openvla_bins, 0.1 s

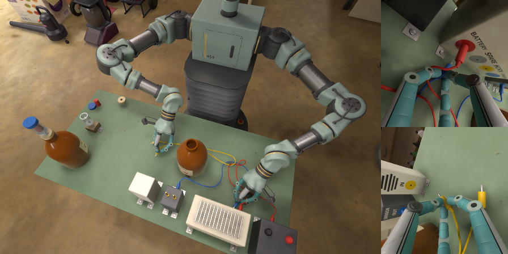R -141 100 877, -29 91 30, 33 -20 92, 9, tips 0 -10 145, 13 6 146, -12 5 146. L 195 290 791, -47 78 40, -55 10 -83, 10, tips 0 11 147, 16 -6 145, -11 -4 147. Base. Camera 850, -3 -50 -86

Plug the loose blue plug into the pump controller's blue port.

128 128 128 128 128 128 0 128 128 128 128 128 128 128 128 128 128 128 128 128 128 128 13 128 128 128 129 128 128 129 128 128 128 128 128
